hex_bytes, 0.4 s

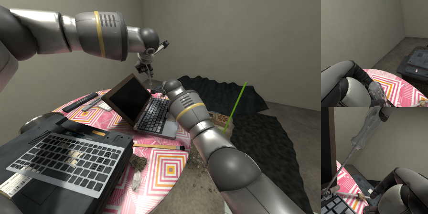R 19 322 542, -12 90 41, 4 -41 91, 7, tips 13 25 105, 13 53 106, 6 37 62, -8 34 55, -18 33 50. L -56 202 529, 23 93 27, 68 5 -73, 8, tips 13 -24 104, 13 -52 105, 5 -38 52, -9 -36 47, -18 -35 43. Camera 385, 0 61 79, 100 0 0

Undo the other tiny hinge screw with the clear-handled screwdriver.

800800800800800800E9A8008008008008008008008008008008008008008008007F9801812800800800FFF800800800800800800800800800800800800800800800
